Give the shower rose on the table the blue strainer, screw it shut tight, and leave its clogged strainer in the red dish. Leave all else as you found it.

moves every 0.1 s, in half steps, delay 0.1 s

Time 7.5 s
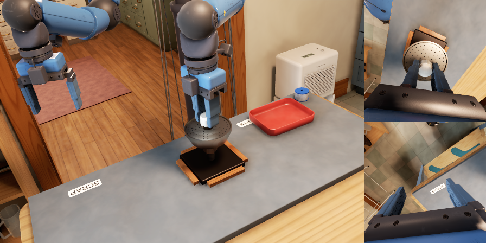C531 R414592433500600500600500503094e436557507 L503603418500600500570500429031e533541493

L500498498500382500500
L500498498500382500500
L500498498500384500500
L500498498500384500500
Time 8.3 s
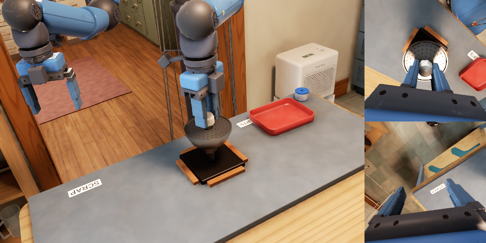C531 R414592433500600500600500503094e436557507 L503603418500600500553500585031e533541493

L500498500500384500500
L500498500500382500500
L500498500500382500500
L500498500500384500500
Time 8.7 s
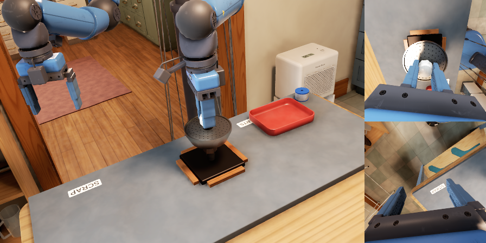C531 R414592433500600500600500503094e436557507 L503603418500600500467500594031e533541493

L500498500500392500510
L500498500500432500508
hold
hold
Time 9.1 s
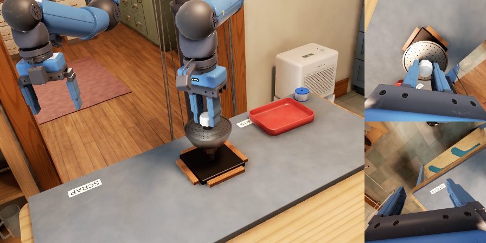C531 R414592433500600500600500503094e436557507 L503603418500600500418500557031e533541492

hold
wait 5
L502500502
hold
hold
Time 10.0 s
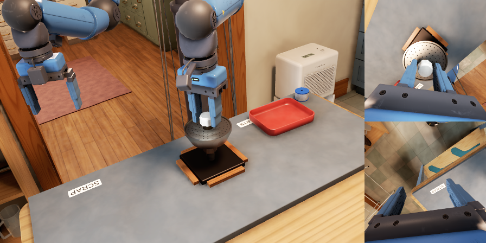C531 R414592433500600500600500503094e436557507 L503603418500600500418500557039e533541492

hold
L500498502500548500500
L500498502500598500500
L500500500500614500500
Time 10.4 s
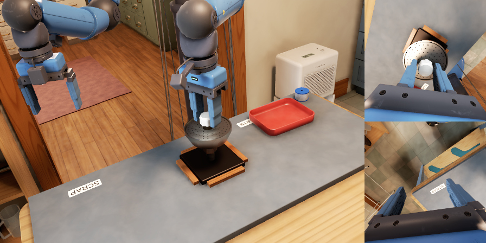C531 R414592433500600500600500503094e436557507 L503602418500600500435500576039e533541493

L500500500500616500500
L500500500500616500500
L500500502500616500500
L500500502502616500500
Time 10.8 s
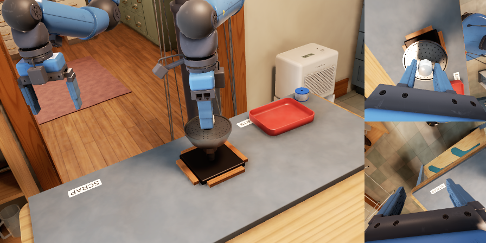C531 R414592433500600500600500503094e436557507 L503603418500600499518501598039e533541493

L500498500502616500500
L500498500500616500500
L500500500500616500500
L500500500500616500500
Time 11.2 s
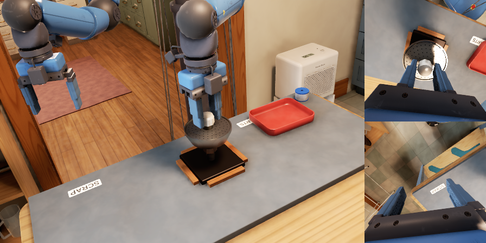C531 R414592433500600500600500503094e436557507 L503602418500600500588500548039e533541493

L500498500500616500500
L500500502500616500500
L500500502500616500500
L500500500500616500500
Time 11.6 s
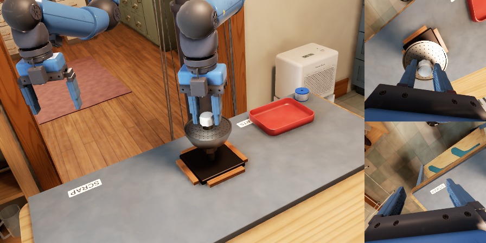C531 R414592433500600500600500503094e436557507 L503603418500600500592500461039e533541493

L500498500500616500500
L500498500500616500500
L500500500500616500500
L500500500500616500500
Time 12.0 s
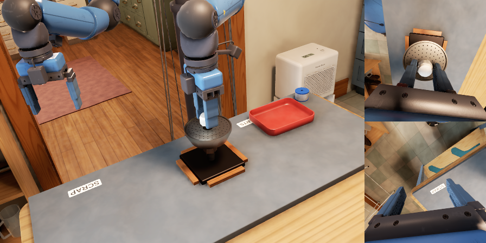C531 R414592433500600500600500503094e436557507 L503602418500600500528500404039e533541493

L500498502500616500500
L500498502500616500500
L500500500500616500500
L500500500500616500500
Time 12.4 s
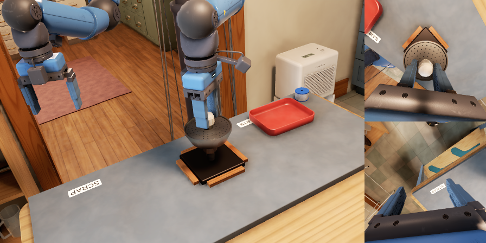C531 R414592433500600500600500503094e436557507 L503602418500600500443500418039e533541493

L500500500500616500500
L500498500498616500500
L500498500498610500485
L500500502500570500500
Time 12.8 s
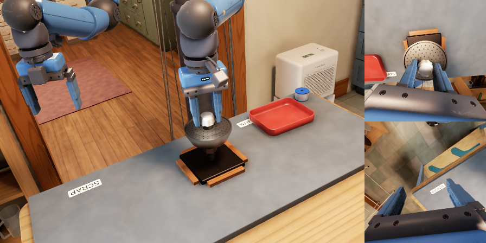C531 R414592433500600500600500503094e436557507 L503602418500600500400500493039e533541493

L500500502500520500500
L500500500500458500500
L500500500500408500500
L500500500500388500500
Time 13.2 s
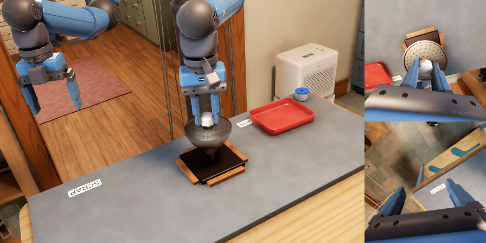C531 R414592433500600500600500503094e436557507 L503602418500600500401500489031e533541493

L500500500500384500500
L502500500500382500504
L502500500500382500500
L502500500500384500500
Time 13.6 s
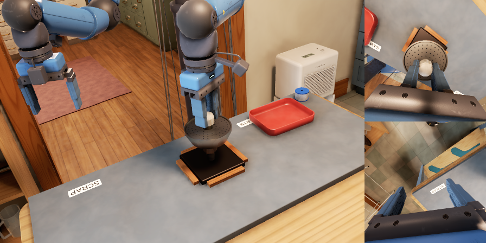C531 R414592433500600500600500503094e436557507 L503602418500600500446500416031e533541493

L502500500500384500500
L502500502500382500500
L502500502500382500500
L500500502500382500500
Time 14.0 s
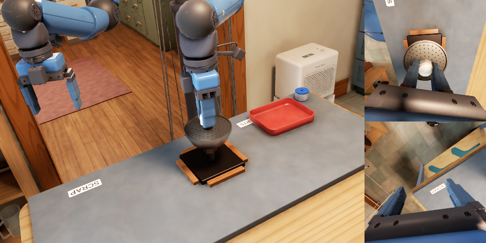C531 R414592433500600500600500503094e436557507 L503602418500600500532500405031e533541493

L500500502500384500500
L500500502500384500500
L502500502500384500500
L502500502500382500500
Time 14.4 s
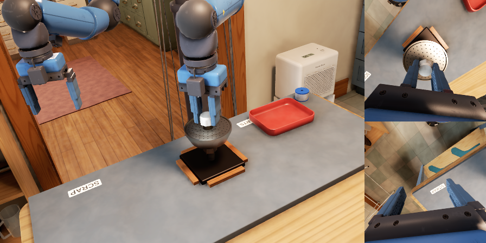C531 R414592433500600500600500503094e436557506 L503602418500600500597500477031e533541492

L500500502500382500500
L500500502500384500500
L500500502500384500500
L500500502500382500500
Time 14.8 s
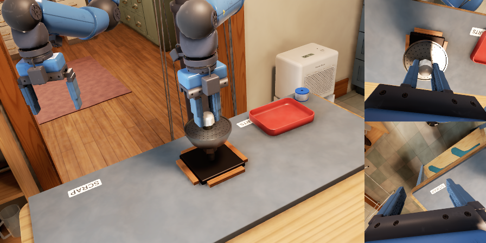C531 R414592433500600500600500503094e436557507 L503602418500600500585500553031e533541492

L500500502500382500500
L500500502500384500500
L500500502500384500500
L500500502500384500500
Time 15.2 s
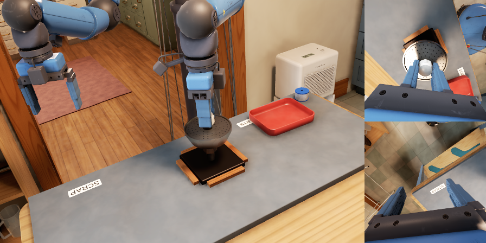C531 R414592433500600500600500503094e436557507 L503602418500600500512500599031e533541493

L500500502500384500500
L500500500500382500500
L500500500500390500510
L500500500500434500508
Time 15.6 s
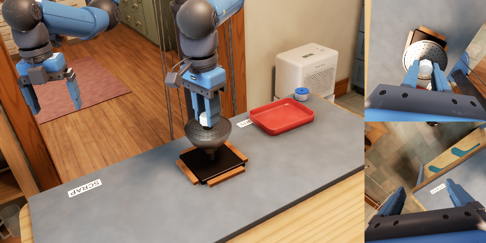C531 R414592433500600500600500503094e436557507 L503602418500600500430500571031e533541493

L500500500500478500500
hold
hold
hold
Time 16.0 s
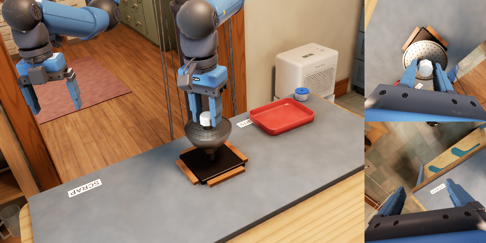C531 R414592433500600500600500503094e436557507 L503602418500600500418500557039e533541493

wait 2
L500498500500550500500
L500498500500598500500
L500500502500614500500
L500500502500616500500
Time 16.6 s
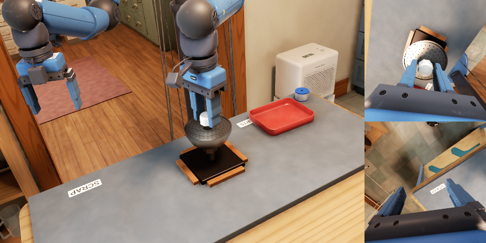C531 R414592433500600500600500503094e436557507 L503602418500600500444500583039e533541493

L500500500500616500500
L500498500500616500500
L500498500500616500500
L500500500500616500500
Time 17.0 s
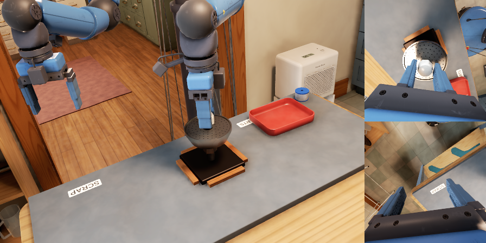C531 R414592433500600500600500503094e436557507 L503602418500600500529500596039e533541493

L500500500500616500500
L500500502500616500500
L500500502500616500500
L500500500500616500500
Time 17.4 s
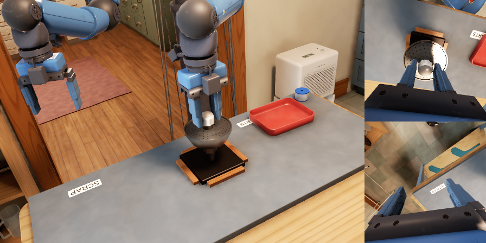C531 R414592433500600500600500503094e436557507 L503602418500600500593500537039e533541493

L500498500500616500500
L500498500500616500500
L500500500500616500500
L500500500500616500500
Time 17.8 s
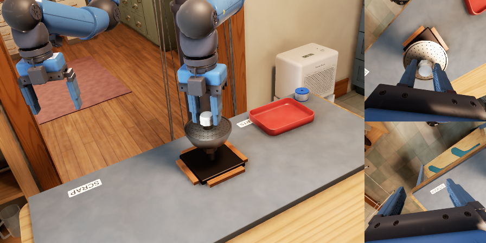C531 R414592433500600500600500503094e436557507 L503602418500600500587500451039e533541493

L500498502500616500500
L500498502500616500500
L500500500500616500500
L500500500500616500500
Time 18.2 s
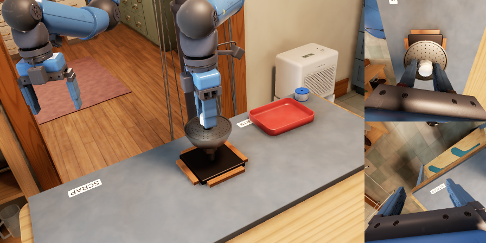C531 R414592433500600500600500503094e436557507 L503602418500600500516500401039e533541493

L500500500500614500500
L500500500500616500500
L500498500498616500500
L500498500498616500500
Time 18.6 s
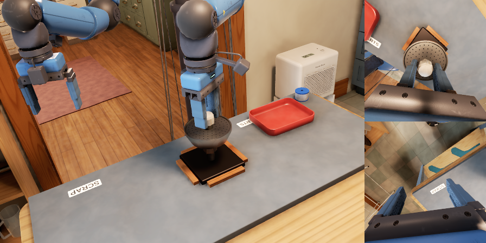C531 R414592433500600500600500503094e436557507 L503602418500600501434500425039e533541492

L500500502500616500500
L500500502500608500485
L500500500500570500500
L502500500500522500500
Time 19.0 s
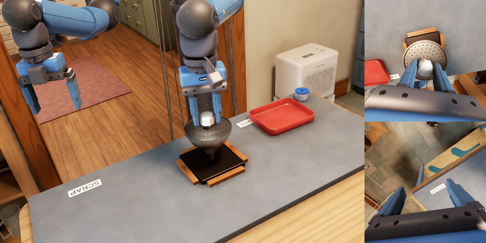C531 R414592433500600500600500503094e436557507 L503602418500600500400500502039e533541493

L500498500500458500500
L500498502500406500500
L500498500500388500500
L500498502500384500500
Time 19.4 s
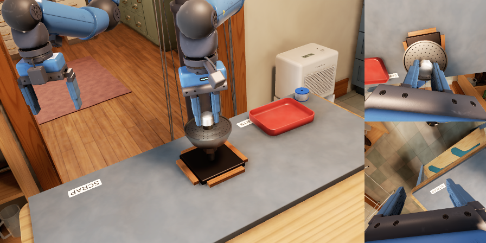C531 R414592433500600500600500503094e436557507 L503602418500600500405500468030e533541493

L500498500500382500500
L500498500500384500500
L500498502500384500500
L500498502500382500500
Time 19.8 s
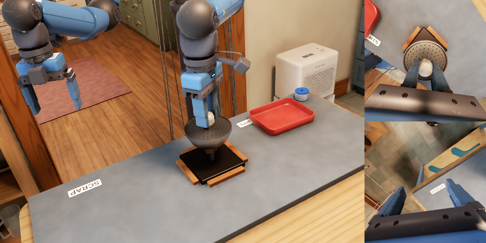C531 R414592433500600500600500503094e436557507 L503602418500600500456500410030e533541493

L500498502500382500500
L500498502500384500500
L500498502500384500500
L500498502500384500500
